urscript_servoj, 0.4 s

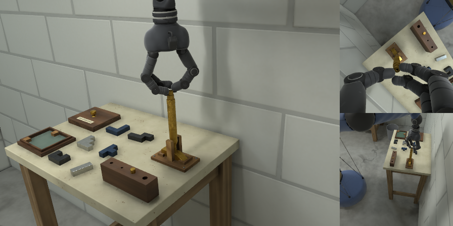R joints 109 17 -115 84 -73 20 23, 866 -47 208, 0 0 -100, -67 74 0, 0, tips 0 -14 159, 15 15 162, -15 0 155. Torso joints 681. Camera 188 -531 509, 74 54 -40, 56 -83 -7
servoj([1.9007, 0.3002, -2.0035, 1.4603, -1.2775, 0.3437, 0.4037])
rq_move(255)
set_thumb([0.000, -0.014, 0.159])
set_index([0.015, 0.015, 0.162])
set_middle([-0.015, 0.000, 0.155])
set_torso([0.681])

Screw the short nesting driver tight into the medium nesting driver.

servoj([1.8448, 0.3270, -1.9105, 1.4415, -1.3545, 0.2881, 1.1582])
set_thumb([0.000, -0.002, 0.151])
set_index([0.015, -0.001, 0.152])
set_middle([-0.015, -0.001, 0.154])
